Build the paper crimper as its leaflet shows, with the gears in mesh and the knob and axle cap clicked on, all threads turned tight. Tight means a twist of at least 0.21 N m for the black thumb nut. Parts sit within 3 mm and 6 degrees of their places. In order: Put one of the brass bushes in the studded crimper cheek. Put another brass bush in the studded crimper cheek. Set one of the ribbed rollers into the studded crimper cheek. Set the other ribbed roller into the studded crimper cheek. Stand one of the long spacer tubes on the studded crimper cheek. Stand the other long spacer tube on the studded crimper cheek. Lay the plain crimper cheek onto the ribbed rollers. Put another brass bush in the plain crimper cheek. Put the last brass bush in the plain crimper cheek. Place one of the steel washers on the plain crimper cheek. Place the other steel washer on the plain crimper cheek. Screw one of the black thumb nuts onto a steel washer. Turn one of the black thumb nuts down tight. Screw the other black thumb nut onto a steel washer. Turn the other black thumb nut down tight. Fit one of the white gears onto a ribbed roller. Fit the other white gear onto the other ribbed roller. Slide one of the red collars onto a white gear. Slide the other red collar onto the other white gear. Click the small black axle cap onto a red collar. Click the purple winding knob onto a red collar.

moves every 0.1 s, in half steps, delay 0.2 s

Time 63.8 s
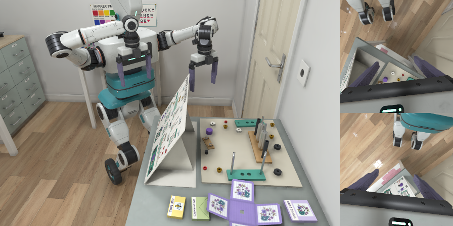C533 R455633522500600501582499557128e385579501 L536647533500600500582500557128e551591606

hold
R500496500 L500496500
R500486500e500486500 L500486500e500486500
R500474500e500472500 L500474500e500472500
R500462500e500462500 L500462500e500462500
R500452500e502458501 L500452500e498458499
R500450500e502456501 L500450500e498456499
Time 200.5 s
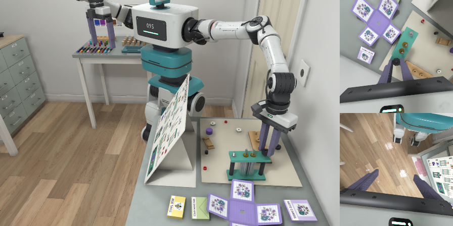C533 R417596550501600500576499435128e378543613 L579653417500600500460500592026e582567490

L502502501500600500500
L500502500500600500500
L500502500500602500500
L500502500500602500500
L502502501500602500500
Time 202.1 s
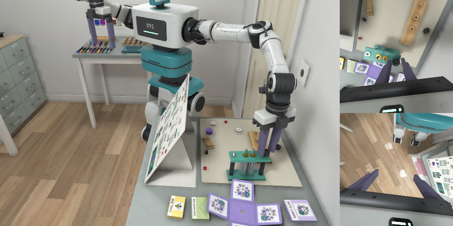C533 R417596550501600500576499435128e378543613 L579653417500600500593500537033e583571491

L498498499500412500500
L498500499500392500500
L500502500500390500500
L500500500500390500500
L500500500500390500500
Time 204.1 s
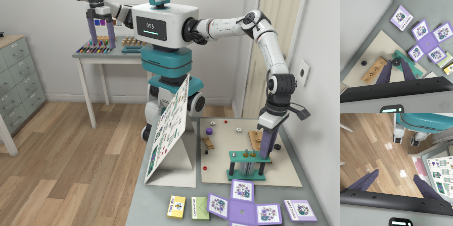C533 R417596550501600500576499435128e378543613 L579654417500600500446500416033e574560487

L500500500500390500500
L500500500500390500500
L500502500500390500500
L502502501502390501500
L500500500502396501500
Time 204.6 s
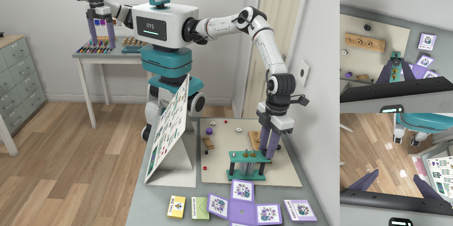C533 R417596550501600500576499435128e378543613 L579654417500600499545500411033e569556485

L500500500500424500500
L500500500500458500500
L500500500500482500500
hold
hold
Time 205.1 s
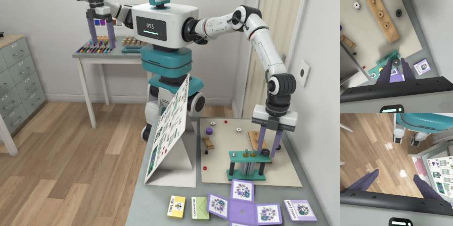C533 R417596550501600500576499435128e378543613 L579654417499600500592500460033e565555484

L500500500500502500489
hold
hold
hold
hold
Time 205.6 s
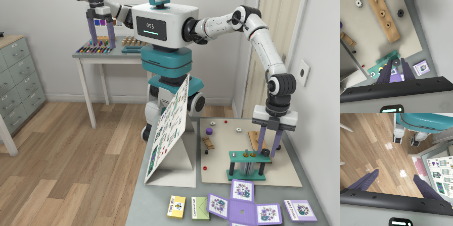C533 R417596550501600500576499435128e378543613 L579654417500600500592500461033e565555484

hold
L500500500500506500500
L500500500500542500500
L500500500500582500500
L500500500500602500500
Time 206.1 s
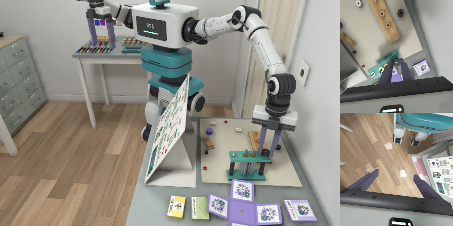C533 R417596550501600500576499435128e378543613 L579654417500600500586500449026e566556484

L500500500500604500500
L500500500500604500500
L500500500500604500500
L500500500500604500500
L500500500500604500500
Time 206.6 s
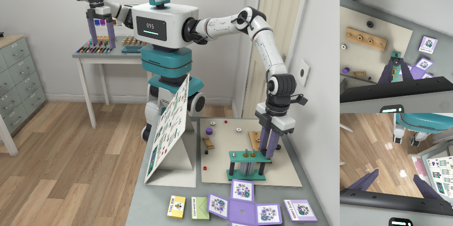C533 R417596550501600500576499435128e378543613 L579654417500600500506500400026e571559486

L500500500500604500500
L500500500499604502500
L500500500499604502500
L500500500500604500500
L500500500499604502500
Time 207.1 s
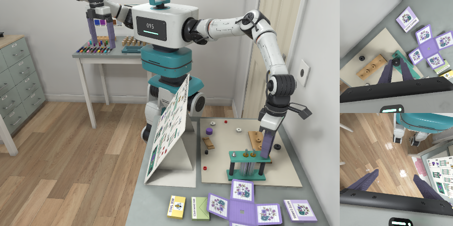C533 R417596550501600500576499435128e378543613 L579654417500600500421500439026e576562488

L500500500499604502500
L500500500500604500500
L500500500500604500500
L500500500499604502500
L500500500499606502500
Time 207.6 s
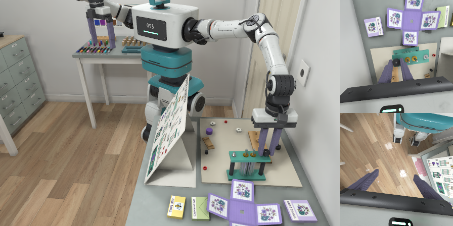C533 R417596550501600500576499435128e378543613 L579654417500600500405500532026e579565489

L500500500500606500500
L500500500500604500500
L500500500500604500500
L500500500500604500500
L502500501500604500500
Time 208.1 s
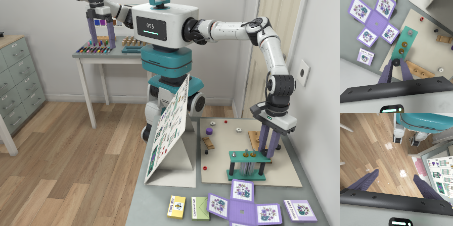C533 R417596550501600500576499435128e378543613 L579654417500600500465500594026e582569490

L500500500500604500500
L500500500500604500500
L500500500500604500500
L500500500500604500500
L500500500500598500500
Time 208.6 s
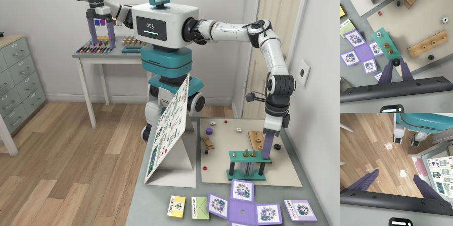C533 R417596550501600500576499435128e378543613 L579655417500600500558500581026e583571490

L500500500500562500500
hold
hold
L500500500500500500500
L500500500500500500510
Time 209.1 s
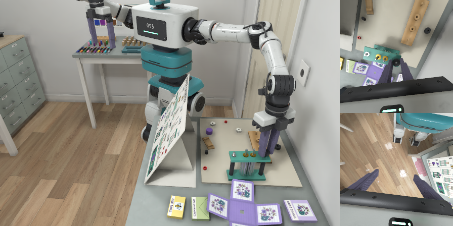C533 R417596550501600500576499435128e378543613 L579655417500600500593500537026e583572490

L500500500500500500507
hold
hold
L500500500500492500500
L500500500500454500500
L500500500500414500500
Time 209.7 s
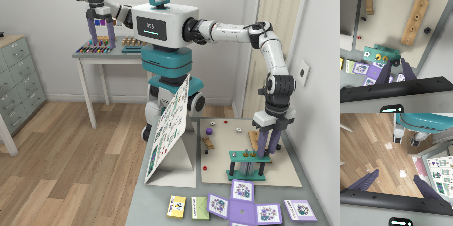C533 R417596550501600500576499435128e378543613 L579655417500600500592500539033e583572490

L500500500500394500500
L500500500500390500500
L500500500500388500500
L501500498500390500500
L500500500500390500500e500500500
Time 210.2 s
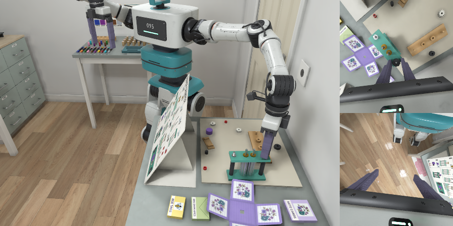C533 R417596550501600500576499435128e378543613 L579655417500600500523500597033e582569490

L500500500500390500500
L500500500499390502500
L500500500500390500500
L500498500500390500500
L500500500500390500500
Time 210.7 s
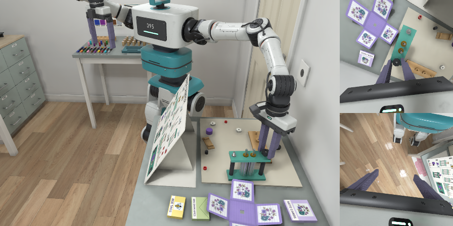C533 R417596550501600500576499435128e378543613 L579655417500600500435500576033e581568490

L500500500500390500500
L500500500500390500500
L500500500500390500500
L498500499500390500500
L500500500500388500500
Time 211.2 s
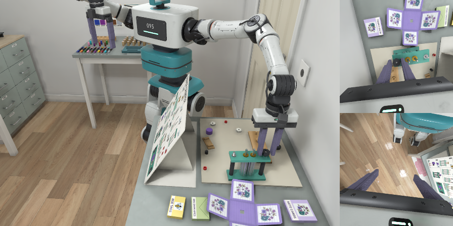C533 R417596550501600500576499435128e378543613 L579655417500600500401500483033e578564489

L500500500500390500500
L500500500500390500500
L500500500500390500500
L500500500502390501500
L500500500502390501500
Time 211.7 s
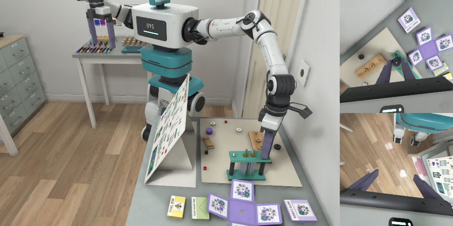C533 R417596550501600500576500435128e378543613 L579655417500600500475500403033e574560487

L500500500501390498500
L500498500501390498500
L500500500500390500500
L500500500500396500500
L499500502500426500500
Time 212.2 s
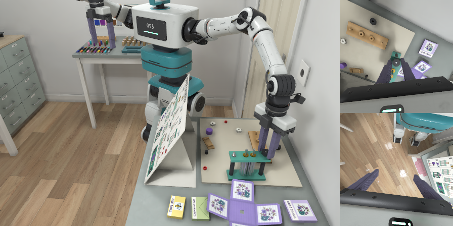C533 R417596550501600500576499435128e378543613 L579654417500600500563500422033e568557485

L500500500500458500500
L500500500500482500500
hold
hold
L500500500500500500489
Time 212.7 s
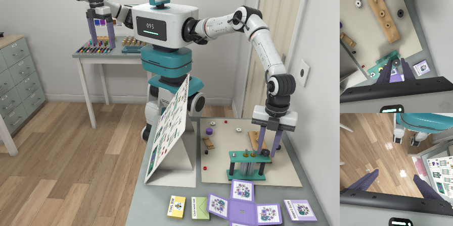C533 R417596550501600500576499435128e378543613 L579655417500600500592500461033e566556484

hold
hold
hold
hold
hold
L500500500500508500500
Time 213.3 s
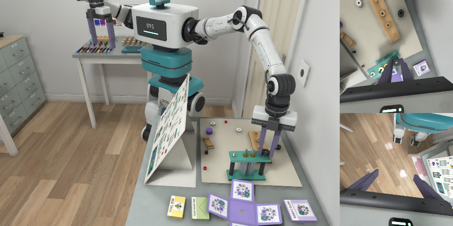C533 R417596550501600500576499435128e378543613 L579655417500600500592500461026e566556484

L500500500500544500500
L500500500500582500500
L500500500500600500500
L500500500500604500500
L500500500500604500500
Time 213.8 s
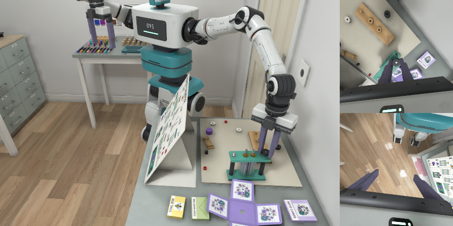C533 R417596550501600500576499435128e378543613 L579655417500600500553500415026e569557485

L500500500500604500500
L500500500500604500500
L500500500500604500500
L500500500500606500500
L500500500500606500500
